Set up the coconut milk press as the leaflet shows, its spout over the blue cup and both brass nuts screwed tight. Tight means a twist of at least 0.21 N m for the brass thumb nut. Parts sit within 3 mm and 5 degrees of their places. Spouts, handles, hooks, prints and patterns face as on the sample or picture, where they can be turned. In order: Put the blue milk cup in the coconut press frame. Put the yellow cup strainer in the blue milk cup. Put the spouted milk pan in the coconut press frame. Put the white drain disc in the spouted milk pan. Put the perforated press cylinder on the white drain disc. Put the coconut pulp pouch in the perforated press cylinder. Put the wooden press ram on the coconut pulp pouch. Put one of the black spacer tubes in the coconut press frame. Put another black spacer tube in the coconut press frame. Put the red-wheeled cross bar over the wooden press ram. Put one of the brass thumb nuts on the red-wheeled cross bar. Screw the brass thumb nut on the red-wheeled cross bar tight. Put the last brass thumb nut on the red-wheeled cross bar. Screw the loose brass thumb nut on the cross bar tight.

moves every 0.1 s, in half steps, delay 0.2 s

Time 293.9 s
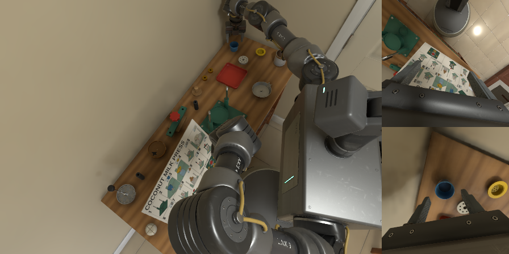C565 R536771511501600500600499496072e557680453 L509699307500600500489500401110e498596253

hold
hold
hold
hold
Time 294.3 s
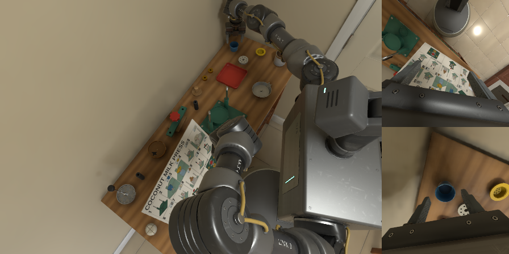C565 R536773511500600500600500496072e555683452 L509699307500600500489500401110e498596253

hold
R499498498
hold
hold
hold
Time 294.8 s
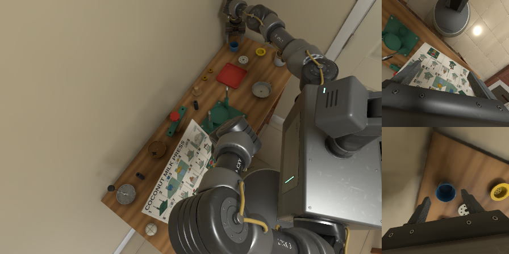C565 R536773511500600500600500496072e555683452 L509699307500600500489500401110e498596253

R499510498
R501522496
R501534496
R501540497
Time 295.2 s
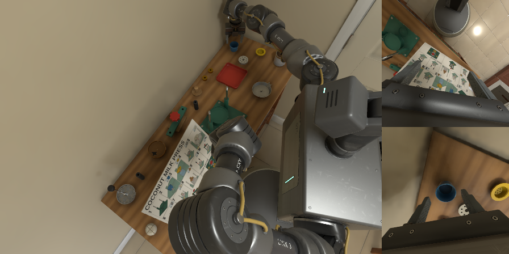C565 R536774511500600500600500496072e555683452 L509699307500600500489500401110e498596253

R500532500
R500522500
R498510501
R502506499
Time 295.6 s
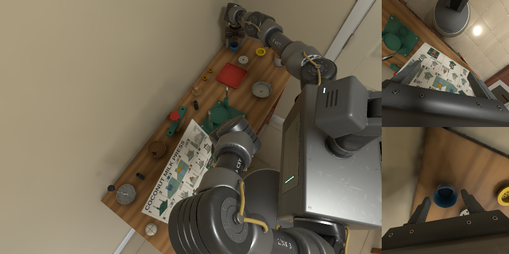C565 R535781511500600500600500496072e553690450 L509699307500600500489500401110e498596253

hold
R500500500
hold
R500500500500500500478
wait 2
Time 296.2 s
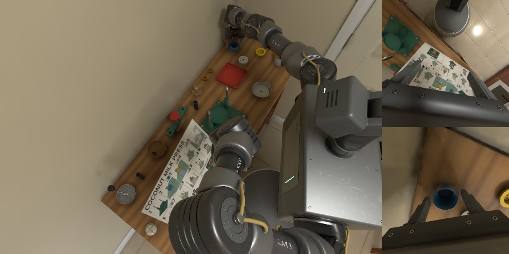C565 R536782511500600500600500496072e553691450 L509699307500600500489500401110e498596253

hold
hold
hold
R499500498500500500496
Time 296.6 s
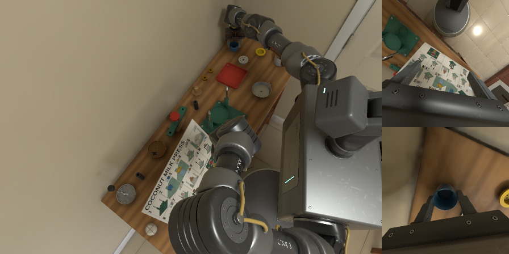C565 R536782511500600500600500496053e553691450 L509699307500600500489500401110e498596253

hold
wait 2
R499482498
R498462492
R490440468
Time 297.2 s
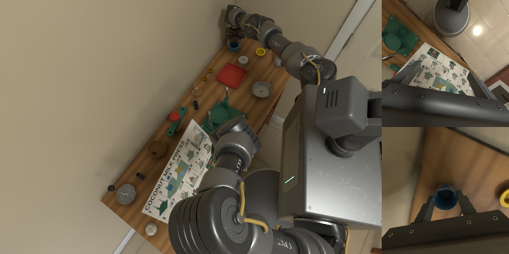C565 R535781510500600500600500496053e553690450 L509699307500600500489500401110e498596253

R478428438498500501500
R468426414
R465438400
R461452393
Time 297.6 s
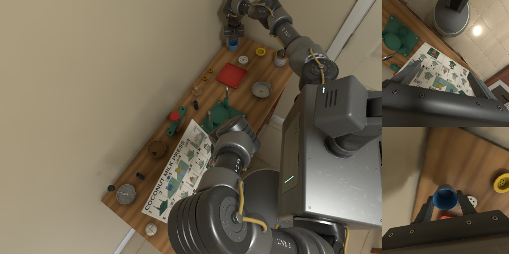C565 R532769501500600500600500496053e568674457 L509699307500600500489500401110e498596253

R459460391
R458464390
R457466388e503482501
R459468387
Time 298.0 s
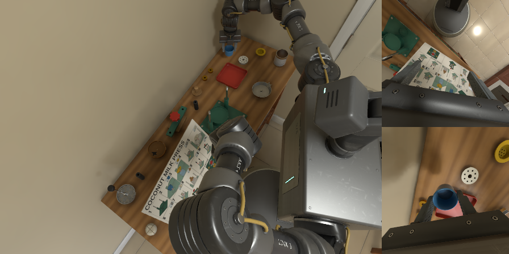C565 R524760480500600501600500496053e577669458 L509699307500600500489500401110e498596253

R459470387
R457472386e465486497
R457474386e451472493 Le499498503
R457474386e441464487
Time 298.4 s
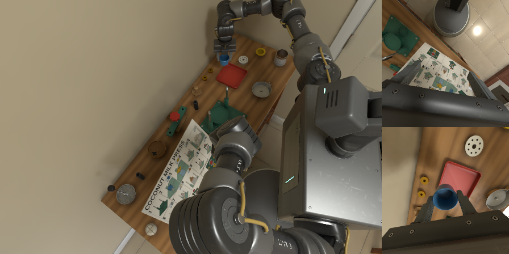C565 R516753459499600501600501496053e573667458 L509699307500600500489500401110e498596253

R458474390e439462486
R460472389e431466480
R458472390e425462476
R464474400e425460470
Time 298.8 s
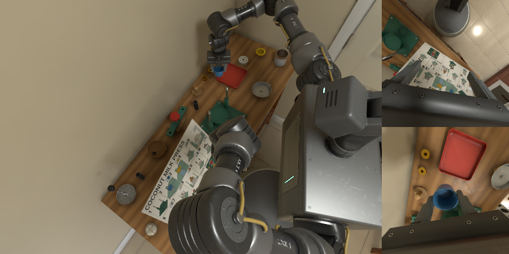C565 R507748437500600500600500496051e561659455 L509699307500600500489500401110e498596253

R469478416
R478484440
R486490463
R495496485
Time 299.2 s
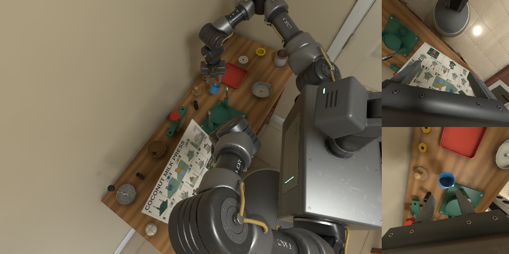C565 R501743420500600500600500496049e549653450 L509699307500600500489500401110e498596253

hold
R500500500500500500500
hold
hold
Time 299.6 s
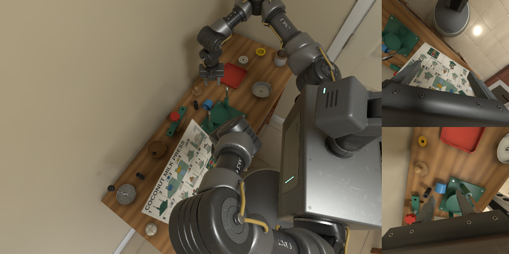C565 R500743418500600500600500496049e547653449 L509699307500600500489500401110e498596253

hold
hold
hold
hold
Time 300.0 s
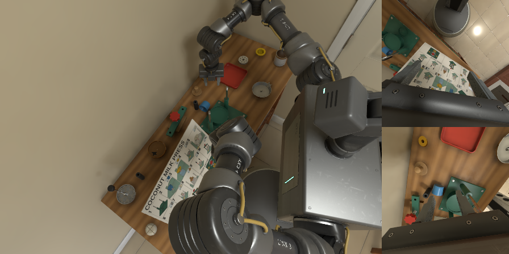C565 R500743418500600500600500496049e547653449 L509699307500600500489500401110e498596253

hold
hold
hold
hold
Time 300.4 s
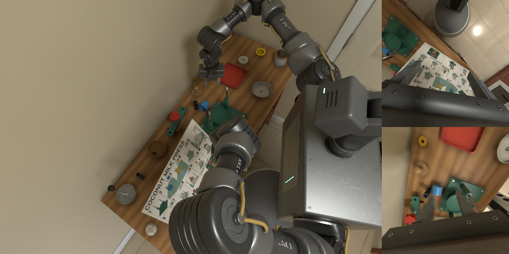C565 R500743418500600500600500496049e547653449 L509699307500600500489500401110e498596253

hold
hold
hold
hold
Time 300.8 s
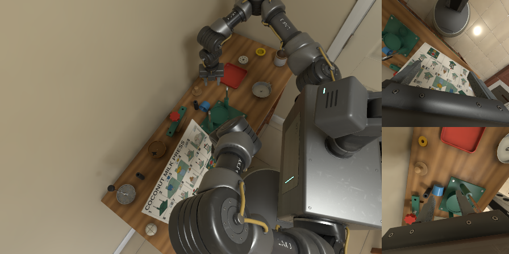C565 R500743418500600500600500496049e547653449 L509699307500600500489500401110e498596253

R494508496500506500508
R489518493500512500500
R481532487500520500500
R473544481500528500500
R470556478500534500500
R470560478500536500500
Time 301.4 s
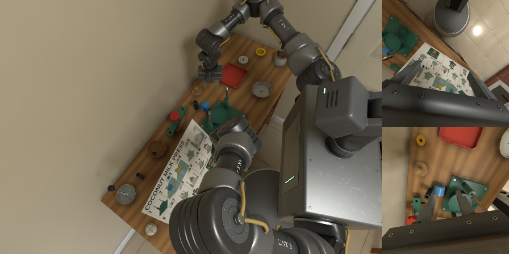C565 R498747416500600500599500486049e542656447 L509699307500600500489500401110e498596253

R472560480500538500500
R477560480500536500500
R482554485501532502500
R489546491501526502500
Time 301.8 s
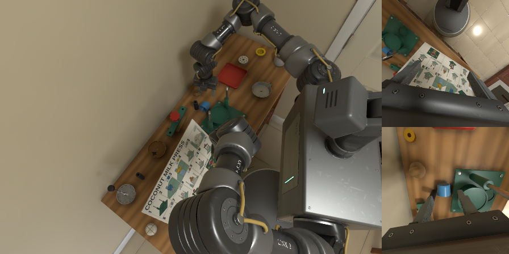C565 R492759412501600500592499462057e534664443 L509699307500600500489500401110e498596253

R494534494500516500500e484516490
R499522498500508500500
R499510498
R500504500
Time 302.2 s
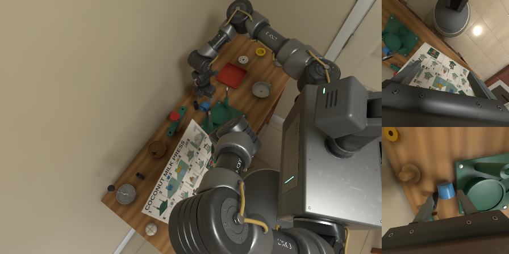C565 R489768410501600500586500448057e531668441 L509699307500600500489500401110e498596253

hold
hold
hold
hold
hold
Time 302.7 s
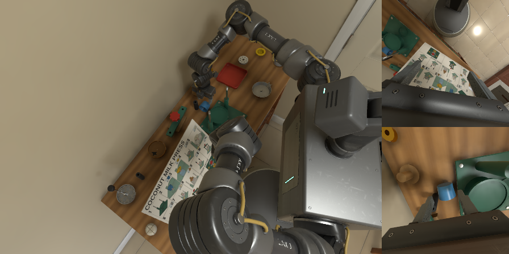C565 R490769410500600500585500448057e531668441 L509699307500600500489500401110e498596253

R502500499
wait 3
R500510500
R500524500
R500536500
R499542498
R499544498
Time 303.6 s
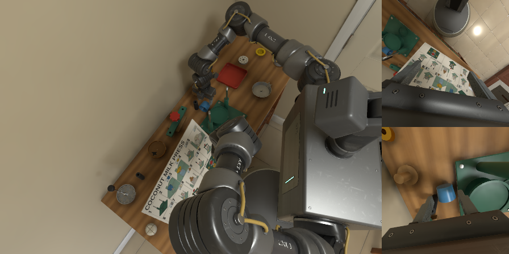C565 R490773410500600500585500448057e531671441 L509699307500600500489500401110e498596253

R500542500
R500534500
R500524500
R500512500
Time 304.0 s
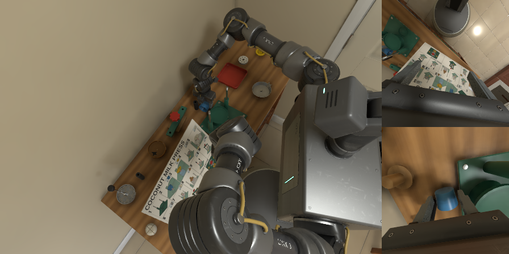C565 R490781410500600500585500448057e530676440 L509699307500600500489500401110e498596253

R500506500
hold
hold
hold
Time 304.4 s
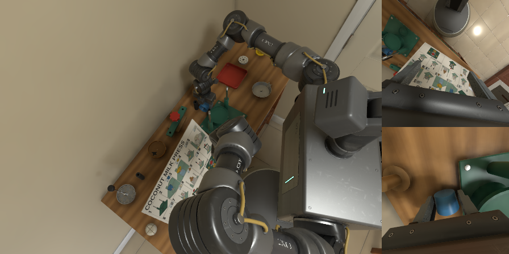C565 R489783410500600500585500448057e529677439 L509699307500600500489500401110e498596253

R500500500500500500489
hold
hold
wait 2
R502500499500500500497
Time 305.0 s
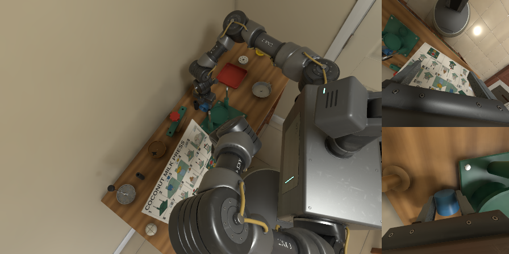C565 R489783410500600500585500448048e529677439 L509699307500600500489500401110e498596253

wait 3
R506484504
R514468512500498500500
R530462528500490500500
R542470539500480500500e549472535
R545484540500470500500e545478530
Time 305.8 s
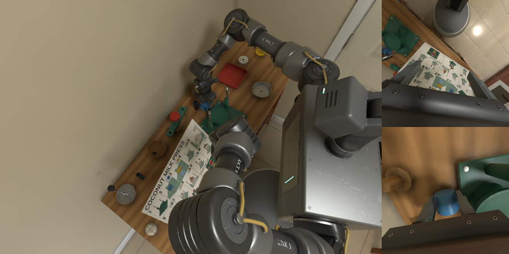C565 R491779412500600500586500449048e533674442 L509699307500600500489500401110e498596253

R536494533500464500500
R527498525500460500500
R523500520500458500500
R521500519500458500500
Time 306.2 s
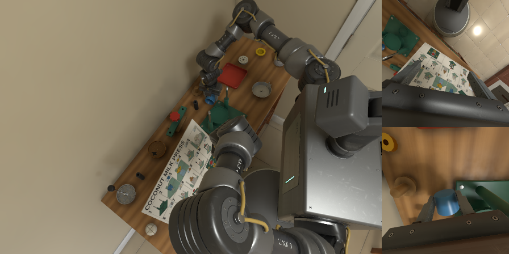C565 R499776419500600500595500468048e541671447 L509699307500600500489500401110e498596253

R520500517500458500500
R518500515500458500500e520502510
R517500513500458500500e522508510
R514500512499458498500
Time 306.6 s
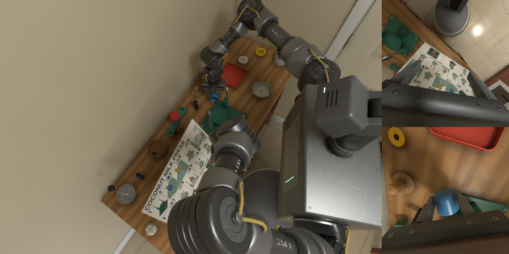C565 R503776422500600500600500496048e545671449 L509699307500600500489500401110e498596253

R512498511500458500500
R511500509500458500500
R511498509500458500500
R509498508500458500500
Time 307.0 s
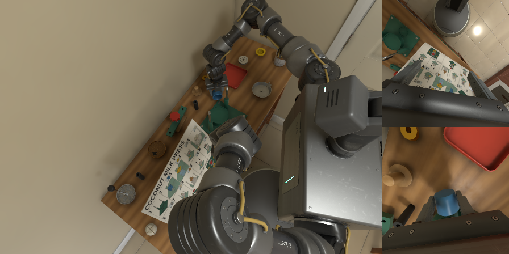C565 R506776425500600500597500525048e549671451 L509699307500600500489500401110e498596253

R506500506500458500500
R506500504500458500500
R506500504500458500500e509508503
R505500503500458500500
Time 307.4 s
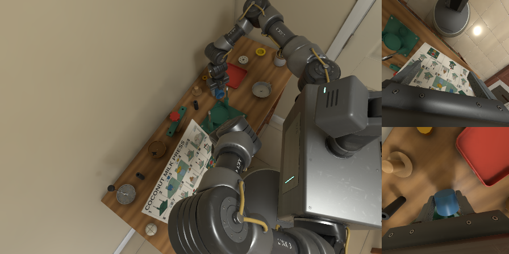C565 R508776426500600500586500552048e550671452 L509699307500600500489500401110e498596253

R503500503500460500500
R501498502501458502500
R500498500500458500500
R499500498500458500500
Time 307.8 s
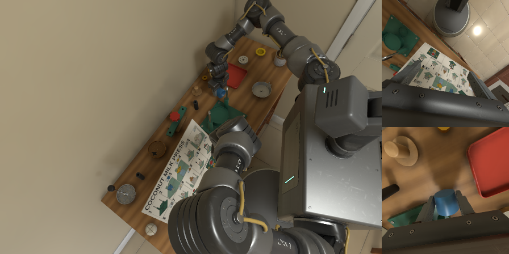C565 R508776427500600500568500574048e551672452 L509699307500600500489500401110e498596253

R499500498500458500500
R500500500500458500500
R500498500500458500500
R500498500500458500500
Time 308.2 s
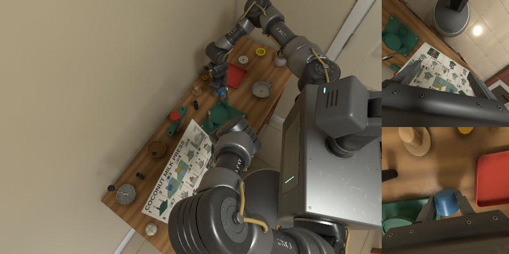C565 R508776427500600500544500590048e551671452 L509699307500600500489500401110e498596253

R500500500500458500500
R500500500500458500500
R500500500500458500500e503504501
R502500499500460500500
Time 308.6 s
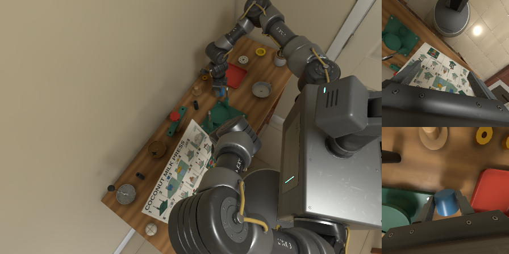C565 R508776427500600500519500598048e551671452 L509699307500600500489500401110e498596253

R502500499500460500500
R500498500500458500500
R499502498500458500500
R500504500500458500500
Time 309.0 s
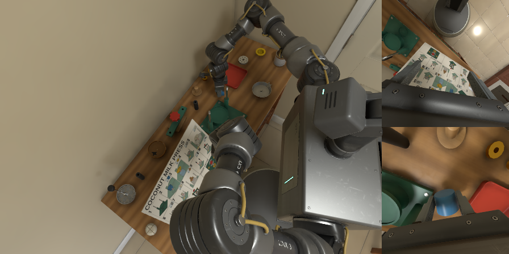C565 R508776427500600500488500599048e551671452 L509699307500600500489500401110e498597252

R500504500500458500500
R500506500500458500500
R500506500500458500500
R500508500500458500500
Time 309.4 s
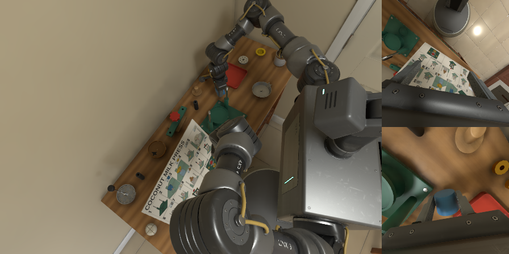C565 R508777427500600500463500593048e551671452 L509699307500600500489500401110e498597252

R499510498500458500500e504514501
R499512498500458500500
R502514499500460500500
R501514502501462502500
